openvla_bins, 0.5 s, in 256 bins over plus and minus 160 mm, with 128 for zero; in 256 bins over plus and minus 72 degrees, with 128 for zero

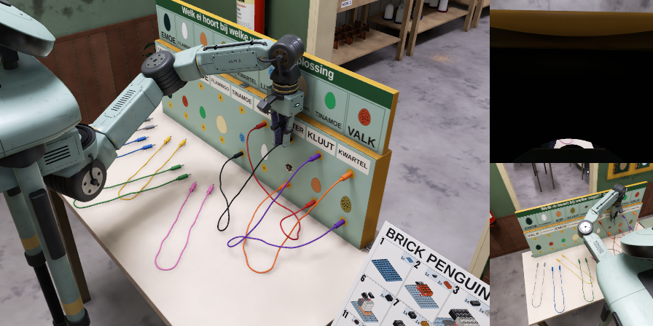R 101 -64 1296, 1 81 59, 65 44 -62, 11. Base. Camera 922, 0 -82 -58

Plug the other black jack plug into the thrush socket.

127 129 127 128 128 128 56 128 128 128
